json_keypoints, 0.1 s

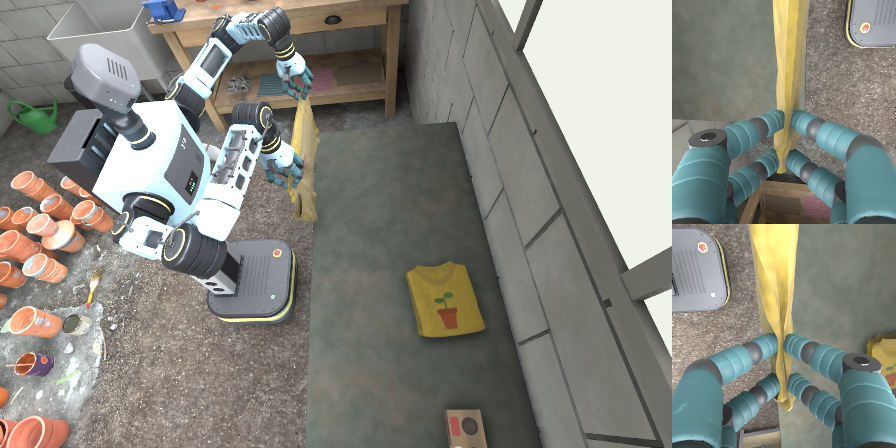R 435 -75 1123, 14 0 -99, 99 -3 14, 0, tips 19 -10 129, 19 7 128, -19 9 129, -19 -9 129. L 445 276 1123, 15 0 -99, -99 3 -15, 0, tips 18 11 129, 19 -6 128, -19 -8 129, -19 8 129. Base. Camera 637 -617 1805, -10 50 -86, 99 1 -11
{"right": {"points": [417.6, -74.7, 1241.4, 424.8, -75.0, 1121.2, 444.9, -75.6, 1124.1], "thumb": [19.0, -10.0, 128.5], "index": [18.6, 6.5, 128.3], "middle": [-18.6, 8.6, 129.0], "ring": [-18.6, -8.6, 128.8]}, "left": {"points": [426.8, 276.0, 1241.7, 434.8, 276.0, 1121.5, 454.7, 275.4, 1124.5], "thumb": [18.3, 10.7, 128.9], "index": [18.6, -5.7, 128.4], "middle": [-18.6, -7.8, 128.8], "ring": [-18.6, 7.9, 128.9]}, "base": [0.0, 0.0, 0.000]}

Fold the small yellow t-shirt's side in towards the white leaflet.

{"right": {"points": [389.1, -71.1, 1244.0, 397.4, -71.2, 1123.8, 417.1, -71.5, 1126.8], "thumb": [18.9, 12.8, 114.7], "index": [18.6, -26.4, 103.3], "middle": [-18.6, -26.5, 102.8], "ring": [-18.6, 26.0, 102.9]}, "left": {"points": [395.7, 279.1, 1243.9, 404.2, 279.4, 1123.8, 424.0, 279.0, 1126.9], "thumb": [18.5, -13.1, 115.0], "index": [18.6, 27.3, 102.3], "middle": [-18.6, 27.1, 102.7], "ring": [-18.6, -27.0, 102.5]}}
